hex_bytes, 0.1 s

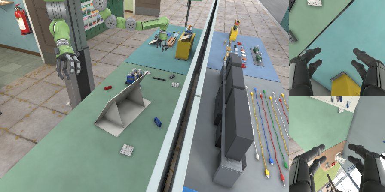R -356 482 782, 29 67 -68, 80 -56 -21, 59, tips 18 -38 147, 18 37 146, -18 38 146, -18 -38 147. L 203 697 1697, 0 100 -1, -45 1 89, 83, tips 19 49 147, 18 -49 147, -18 -49 147, -18 49 147. Base. Camera 880, 3 61 79, 100 -5 0

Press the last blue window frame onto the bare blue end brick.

80080080080080080087880080080080080080080080080080080080080080080080080080058080080080080080080080080080080080080083C7A0800
